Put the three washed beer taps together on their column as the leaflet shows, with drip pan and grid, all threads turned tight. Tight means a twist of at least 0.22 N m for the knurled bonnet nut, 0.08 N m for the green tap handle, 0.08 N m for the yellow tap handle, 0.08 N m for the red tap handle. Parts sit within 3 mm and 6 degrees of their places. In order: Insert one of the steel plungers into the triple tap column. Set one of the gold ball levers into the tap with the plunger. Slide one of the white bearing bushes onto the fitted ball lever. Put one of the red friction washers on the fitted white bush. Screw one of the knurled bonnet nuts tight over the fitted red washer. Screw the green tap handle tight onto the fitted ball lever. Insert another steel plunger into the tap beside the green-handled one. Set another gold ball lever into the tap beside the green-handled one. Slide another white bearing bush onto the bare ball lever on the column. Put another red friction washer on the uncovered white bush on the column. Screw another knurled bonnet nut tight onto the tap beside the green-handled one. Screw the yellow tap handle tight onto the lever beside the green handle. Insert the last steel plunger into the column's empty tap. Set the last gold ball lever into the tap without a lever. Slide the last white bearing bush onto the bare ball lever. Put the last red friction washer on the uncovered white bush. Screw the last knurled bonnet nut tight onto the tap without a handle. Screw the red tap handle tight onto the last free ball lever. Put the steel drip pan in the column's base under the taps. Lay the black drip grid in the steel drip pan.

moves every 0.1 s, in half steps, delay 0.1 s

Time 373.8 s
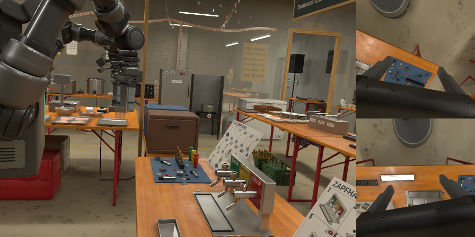C509 R457532488500600500465500594110e440442423 L424538611500600500465500594110e362460599

hold
R500496500 L500496500
R500486500e500486500 L500486500e500486500
R500470500e500470500 L499470499e500470500
R499456499e500458500 L499456499e500458500
R499448499e496454498 L499446499e500452497
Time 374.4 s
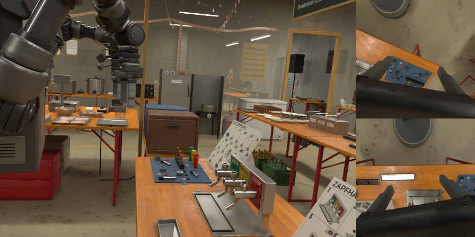C509 R457528488500600500465500594110e440439423 L424534611500600500465500594110e362457599

R500448500e496454498 L500448500e502452496
R500454500e499456499 L500454500e500454497
R500458500e500458500 L500458500e500458500
R500458500e500458500 L501458499e500458500
R500458500e500458500 L501458499e501458501
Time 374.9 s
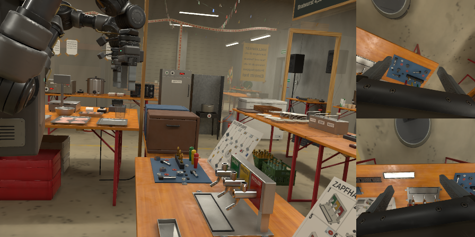C509 R457515488500600500465500594110e439428423 L424521611500600500465500594110e362446598

R499456499e500458500 L500456500e500456500
R500456500e500458500 L500456500e500456500
R500460500e501458501 L500458500e500458500
R500460500e501458501 L500458500e500458500
R500462500e503458500 L500462500e500460503
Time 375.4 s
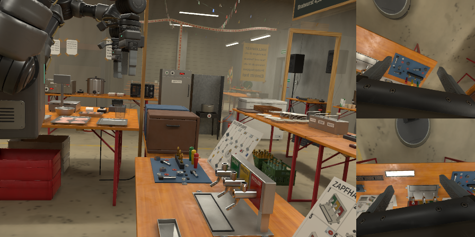C509 R457504488500600500465500594110e439416423 L424510611500600500465500594110e362434598

R500470500e506462503 L500472500e500466508
Le500482506
hold
hold
hold
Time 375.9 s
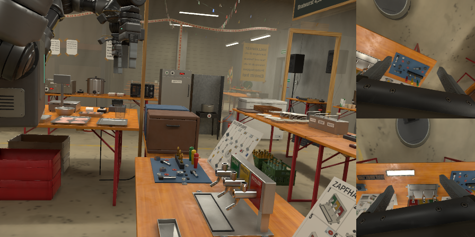C509 R457500488500600500465500594110e440409424 L424506611500600500465500594110e362428599

hold
hold
L497498500
L496498504500498500500
L488498508
L481498515500496497500
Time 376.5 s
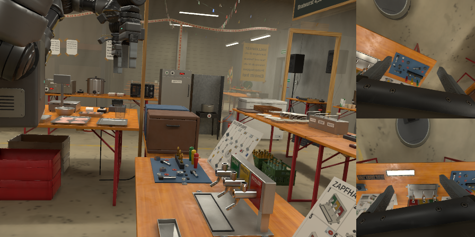C509 R457499488500600500465500594110e440409424 L424505612500600500464500593110e362428599

L474498519499494496500
L467498523499492496500e463506507
L461500526499492496500e456506506
L455504528499490496500e450510508
L451508529497490494500e444516511
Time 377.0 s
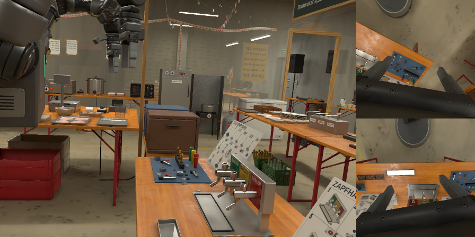C509 R457499488500600500465500594110e440409424 L417505617503600499459502591110e353429601

L448512529496490493500e440522512
L444516528495488494500e436528513
L441524525493488493500e436534513
L440532521492490494500e432540515
L441540516490492493500e433548516
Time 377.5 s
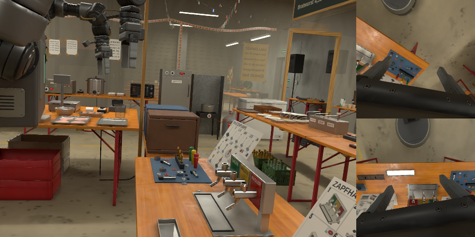C509 R457499488500600500465500594110e440409424 L403509624510599495451509587110e337436604

L446546509488492492500e434554518
L453554503488494492500
L462560494486496491500
L471568486483500491500
L481570480483502494500e467578523
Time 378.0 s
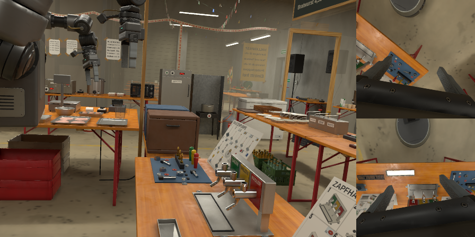C509 R456499488500600500465500594110e440409424 L390522626518597485447522582110e321451609

L487570474483502494500e474580522
L492566471483498497500e480576519
L497564467482494498500e485572516
L501562463482494501500e494570517
L510558461484498501500e504570519
